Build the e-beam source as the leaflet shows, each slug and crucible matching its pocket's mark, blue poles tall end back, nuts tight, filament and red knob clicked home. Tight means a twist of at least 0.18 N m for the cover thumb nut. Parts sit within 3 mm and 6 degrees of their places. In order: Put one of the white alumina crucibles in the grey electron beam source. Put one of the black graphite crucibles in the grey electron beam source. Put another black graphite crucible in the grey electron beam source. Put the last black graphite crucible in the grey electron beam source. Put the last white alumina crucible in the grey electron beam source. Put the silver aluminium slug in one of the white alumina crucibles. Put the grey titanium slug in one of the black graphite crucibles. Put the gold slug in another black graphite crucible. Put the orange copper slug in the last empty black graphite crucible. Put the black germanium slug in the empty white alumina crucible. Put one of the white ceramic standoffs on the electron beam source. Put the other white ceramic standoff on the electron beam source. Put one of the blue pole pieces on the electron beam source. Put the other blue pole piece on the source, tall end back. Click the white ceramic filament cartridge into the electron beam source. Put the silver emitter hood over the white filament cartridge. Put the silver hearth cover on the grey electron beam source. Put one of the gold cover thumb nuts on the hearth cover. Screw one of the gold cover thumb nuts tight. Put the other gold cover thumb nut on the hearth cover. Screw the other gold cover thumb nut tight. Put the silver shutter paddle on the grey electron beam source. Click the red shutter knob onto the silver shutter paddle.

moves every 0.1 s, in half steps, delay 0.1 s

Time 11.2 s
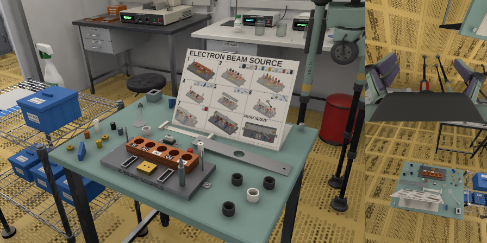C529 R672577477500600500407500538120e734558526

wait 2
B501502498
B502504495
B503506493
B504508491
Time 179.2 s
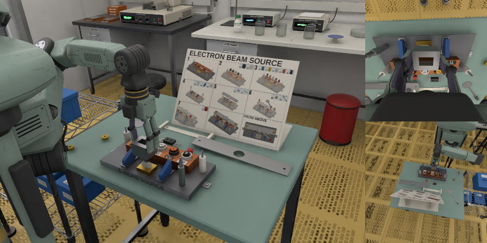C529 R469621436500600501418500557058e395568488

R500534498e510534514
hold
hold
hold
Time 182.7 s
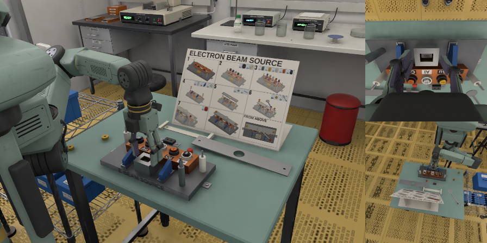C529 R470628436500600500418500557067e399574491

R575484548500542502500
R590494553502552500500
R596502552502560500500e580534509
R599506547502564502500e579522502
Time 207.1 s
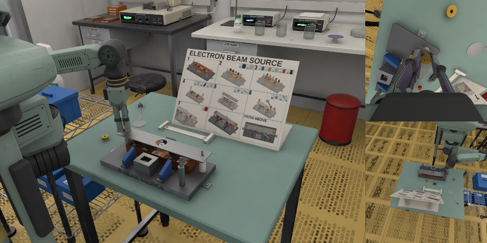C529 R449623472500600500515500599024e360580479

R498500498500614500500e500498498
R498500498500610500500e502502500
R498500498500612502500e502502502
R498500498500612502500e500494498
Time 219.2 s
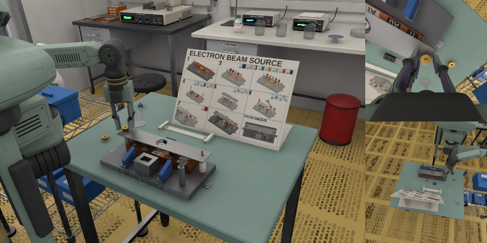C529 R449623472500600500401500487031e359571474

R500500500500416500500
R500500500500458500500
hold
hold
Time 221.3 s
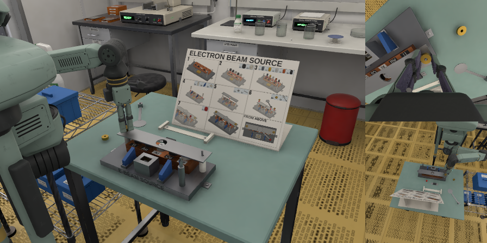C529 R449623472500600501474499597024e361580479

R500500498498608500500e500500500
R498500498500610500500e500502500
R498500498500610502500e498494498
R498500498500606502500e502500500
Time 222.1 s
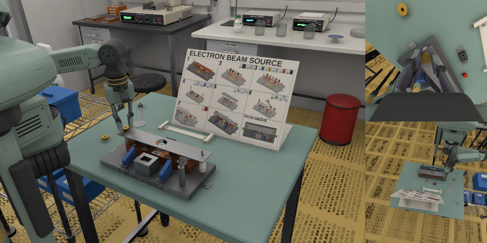C529 R449623472500600500598499522024e360580479

R498500498500606502500e500498500
R498500500500606500500e502506502
R498500500500608500500e500502500
R498500500500608502500e498494498
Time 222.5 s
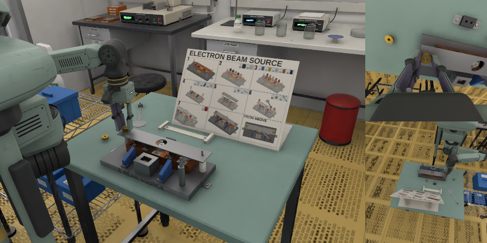C529 R449623472501600500584500446024e360580479

R498500500500608502500e500498500
R498500500500610500500e506520509
R498498500500610500500
R498498500500584500500
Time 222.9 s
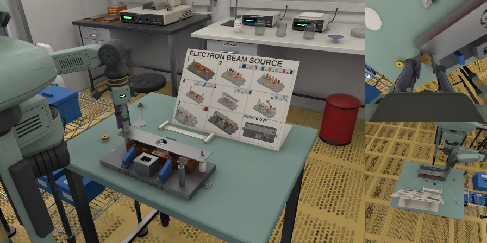C529 R449623472500600500528500404024e361582480

R500500500500540500500
hold
hold
hold
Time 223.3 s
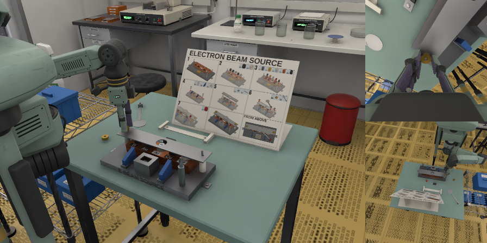C529 R449623472500600500501500400024e363588483

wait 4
R500502500500500500510
R500502500500500500507
hold
hold
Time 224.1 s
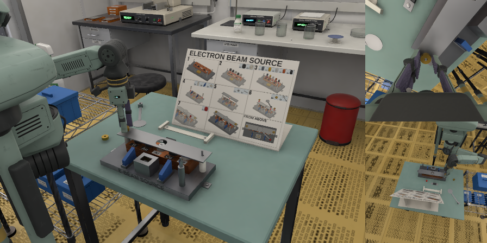C529 R449624472500600500501500400031e363588483

R500500500500476500500
R500498500500434500500
R500498500500404500500e484446475
R500500500500396500500
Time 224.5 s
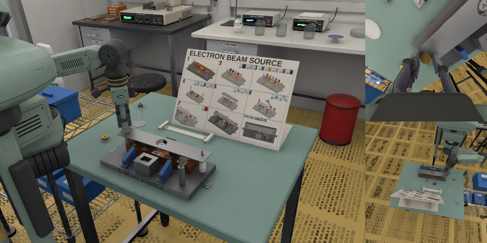C529 R449623472500600500532500405031e362585481

R500500500500396500500e486438467
R500500500500396500500
R500498500500394500500e493466480
R500500500500394500500e497492495
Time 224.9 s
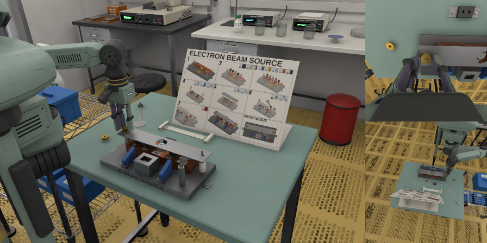C529 R449623472499600500590501456031e359572474

R500500502500394498500e496500497
R500500500500394498500e496504499
R500500500500394500500e500504502
R500500500500394500500e500500500
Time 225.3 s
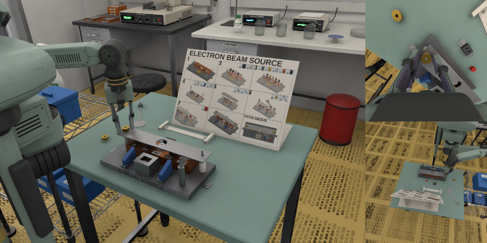C529 R449623472500600500591500542031e359571474

R500500500500396500500e500500500
R500500500500396500500e500502502
R500500500500396500500e500496498
R500500500500392500500e500500500
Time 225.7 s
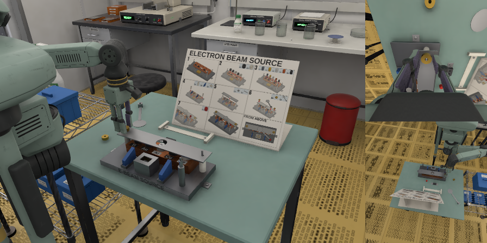C529 R449623472500600500535500594031e359570474

R500500500500394500500e500504502
R500500500500396500500e500500500
R500500500500394500500e500500500
R500500500500394500500e500504502
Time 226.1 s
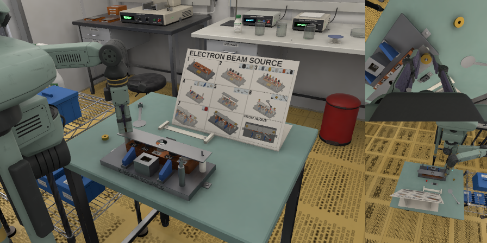C529 R449623472500600500467500594031e359571474

R500500500500396500500e498500500
R500500500500394500500e500500500
R500500500500394500500e500502502
R500500500500396500500e500500500
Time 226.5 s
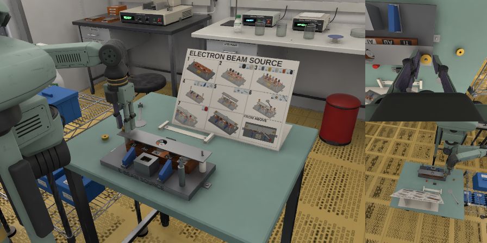C529 R449623472500600500410500543031e359571474

R500500500500394500500e500500500
R500500500500392500500e499492494
R500500500500418500500e499494496
R500500500500458500500
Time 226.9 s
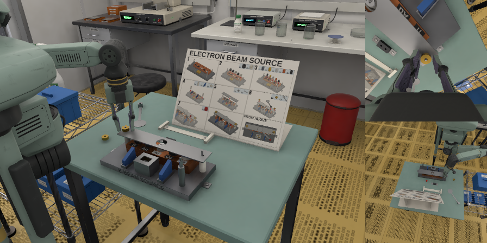C529 R449623472500600500405500468031e359570473

hold
hold
R500500500500502500483
hold
hold
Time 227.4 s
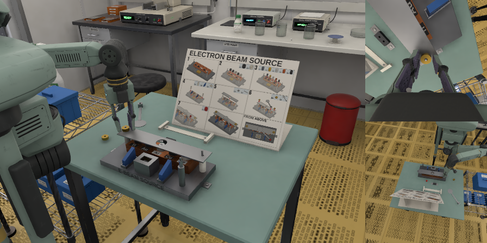C529 R449623472500600500409500459030e359570473

hold
hold
hold
hold
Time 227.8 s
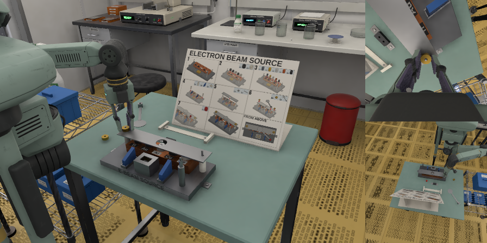C529 R449623472500600500409500460024e359570473

hold
R500500500500522500500
R500500500500560500500
R500500500500588500500
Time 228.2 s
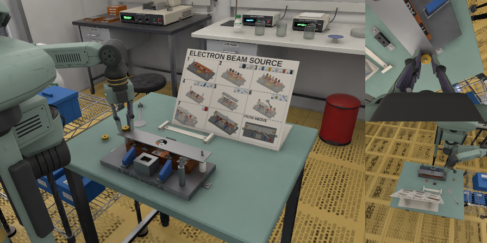C529 R449623472500600500406500465024e359571474

R500500500500598500500
R500500500500600500500e505528515
R500500498500598500500e501506504
R500500498500598500500e500504502
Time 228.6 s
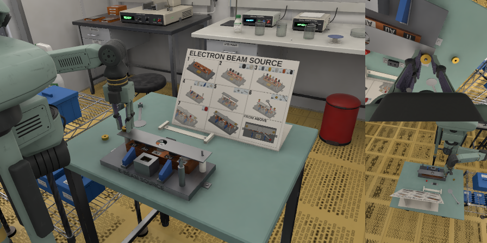C529 R449623472500600500406500534024e360579478

R500500498500602500500e500498498
R500500498500600500500e500502500
R500500498500600500500e500496498
R500500498500598500500e500494498
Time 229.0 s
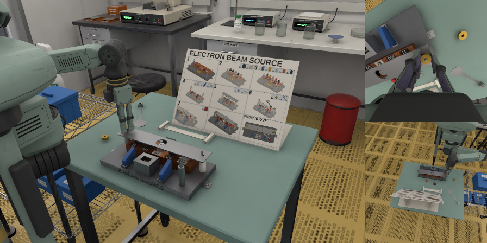C529 R449624472500600500454500589024e360580479

R500500498500602500500e502500500
R500498498500600500500e500496498
R500498498500598500500e503508505
R498498498500598500500e502504502
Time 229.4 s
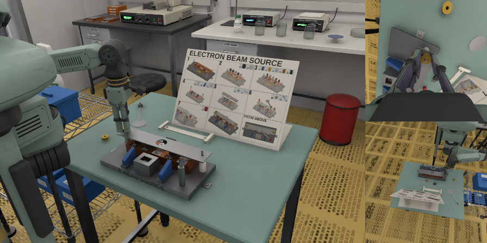C529 R449624472500600500526500597024e360579478

R498498498500600500500e502504502
R498498498500600500500e500496498
R498498498500598500500e500496498
R498498498500588500500e500496498
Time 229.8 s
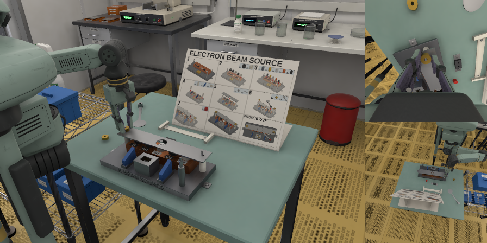C529 R449624472500600500584500554024e360580479

R498498498500574500500e500500500
R498498498500562500500e497492495
R498498498500556500500e498496498
R498498498500556500500
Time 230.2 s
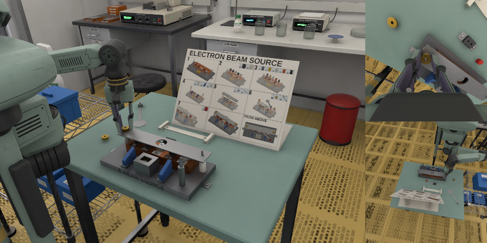C529 R449624472500600500600500500024e360580479

R498498500500556500500e500502500
R498498500500556500500e497492495
R498498500500556500500e498496498
R498498500500558500500e499492496
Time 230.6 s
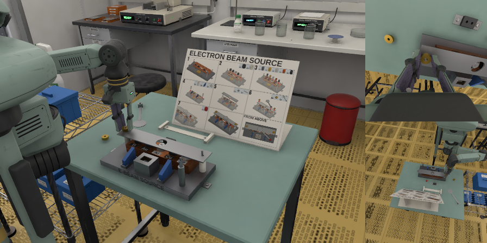C529 R449624472500600500589500455024e360580479

R498498500500556500500e500498498
R498498500502548500500
R498498500500534500500
R500498500500524500500e503506505
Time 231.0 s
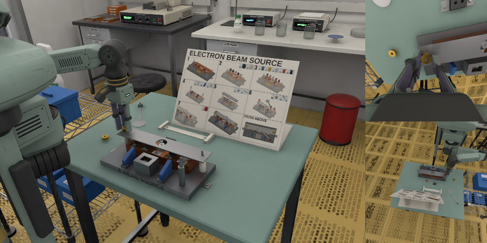C529 R449624472500600500567500426024e360581479

R500500500500520500500e500494498
R500500500500520500500e499486494
R500500500500520500500e497488493
R500500500500516500500
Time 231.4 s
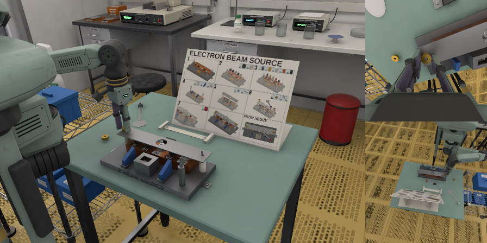C529 R449624472500600500557500418024e360580479

hold
hold
R500500500500502500511
hold
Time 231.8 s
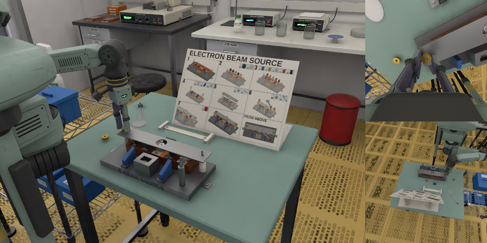C529 R449624472500600500552500414024e360579478

hold
hold
R500496500
R497482504500496500500
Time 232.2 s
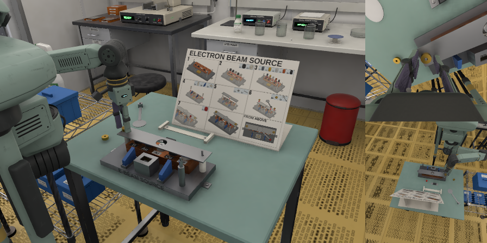C529 R449624472500600500551500414035e360579478

R488468508500488500505
R465464524500470500500e467478468
R444468540500450500500e448478450
R429476552500432500500e440482440
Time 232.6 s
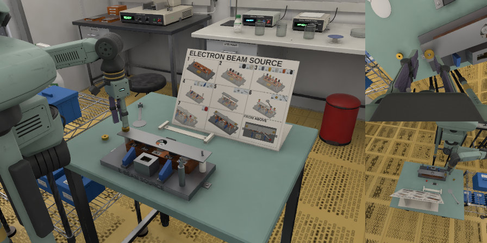C529 R445618474500600500560500420040e357577475

R429488554500426500500e446488441
R436510547500426502500e455490447
R448536539500428502500e463496457
R464564528502428500500e472502466
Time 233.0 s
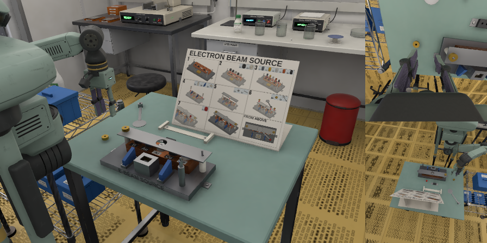C529 R431616485500600499592500462040e345574463

R474584520502426500500e478504474
R486582510500442500500
R493564505500460500500
R498534500502480500500
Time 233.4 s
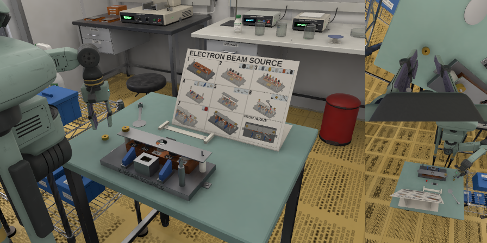C529 R425633490500600499599500515040e340576457

R500510500
hold
hold
hold
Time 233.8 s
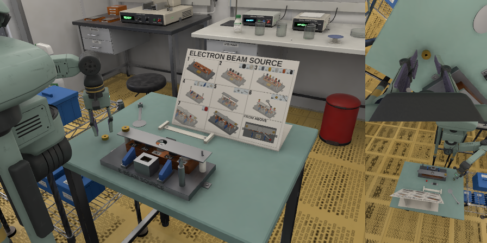C529 R424636490500600500598500520040e340576457

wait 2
R500516500
R500530500
R500532500
R502524500500500500480
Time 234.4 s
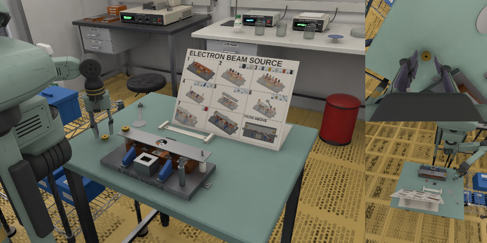C529 R424640490500600500598500520040e340578458

R502514500
hold
hold
hold
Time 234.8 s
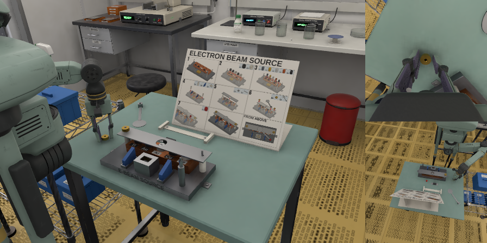C529 R425643490500600500598500520025e340579459

hold
R500496500500498500500
R502470498500486500495
R507440493500470500500
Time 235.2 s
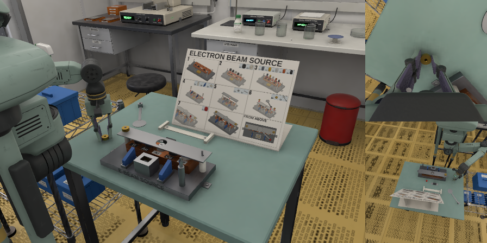C529 R425642490500600500598500521024e340578459

R523418484500450500500e517468505
R542412473498432500500e529476522
R560424460498420500500e542476536
R572442452500416500500e553472542
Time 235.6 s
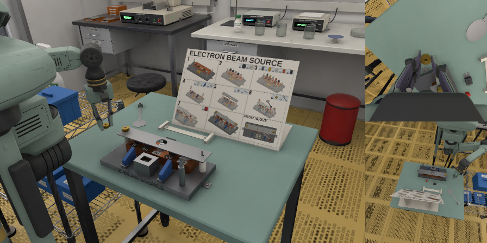C529 R431625486500600500580500560024e346570461

R579458447500414500500e561484554
R579470445498410500500e569488555
R577482447498412498500e571496556
R577488447500412498500e576494551
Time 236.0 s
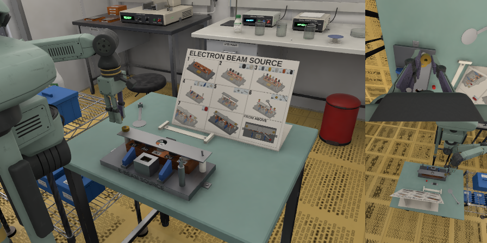C529 R448616474499600500528500596024e360567473

R575492449500412500500e580498549
R576494449498410500500e590508553
R576496451498412498500e590502543
R574496451500412498500e593502535
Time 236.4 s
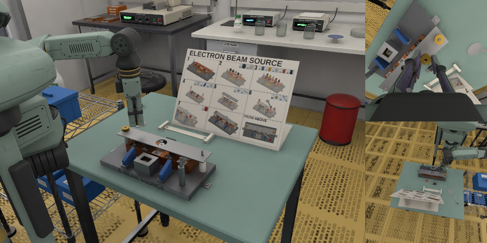C529 R462614465499600500471500596024e375567481

R575496449500410498500e599500528
R577496447500410500500e603502525
R577496447500412500500e607502518
R581496444500412498500e608498508
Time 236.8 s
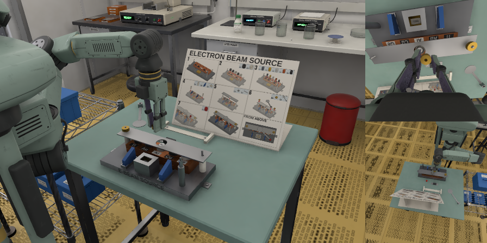C529 R481613452499600500414499551024e402566488

R586496443500412498500e613504503
R590496439500412498500e617504493
R588504439500420498500e611502484
R582512442500428498500e598500477
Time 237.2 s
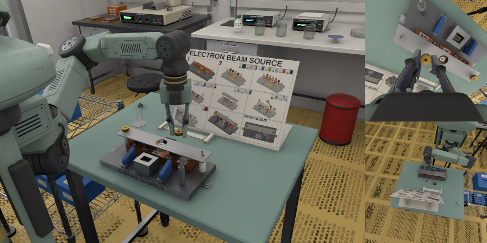C529 R499613440499600500401499489024e427566487

R559522458498446498500e564500481
R537530476498464498500
R516522491500482498500
R504508499
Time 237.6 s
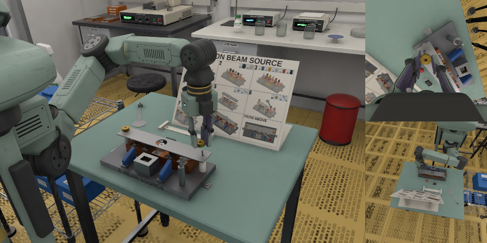C529 R511618432500600500410500456024e438566483

hold
hold
hold
hold
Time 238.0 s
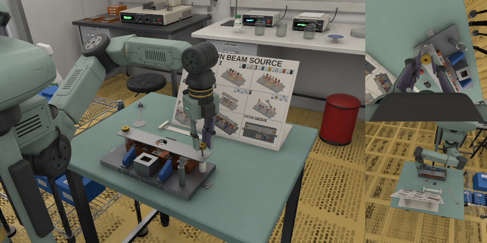C529 R511618432500600500411500455024e437566483

hold
R500502500
R498504500
R498508500
R500508500
R500510500
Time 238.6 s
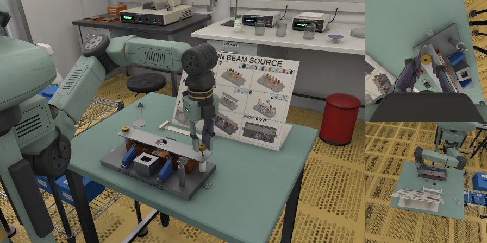C529 R511619432500600500411500455024e437566484

R500510500
R500510500
R500510500
R500510500
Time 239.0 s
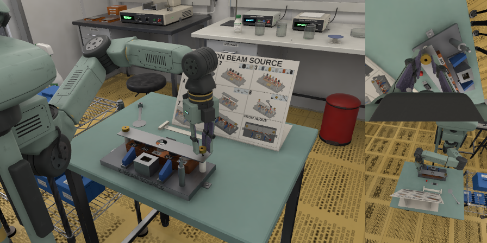C529 R511622432500600500411500455024e437567484

R500510500
R500508500
hold
hold
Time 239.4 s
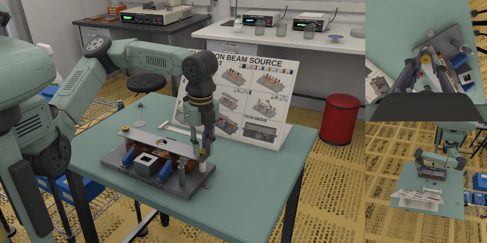C529 R511623432500600500411500455024e438567484

R500502500500544500506
R500502500500590500500
R500502500500608500500e516550515
R500502500500608500500
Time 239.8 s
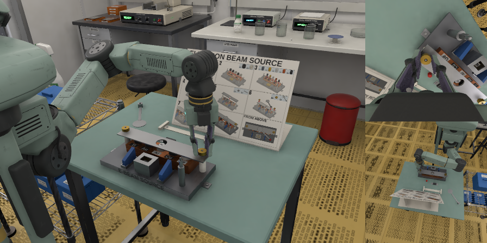C529 R511623432500600500400500496024e439571485

R500502500500608500500
R500502500500610500500
R500502500500612500500e504512503
R500502498500612500500
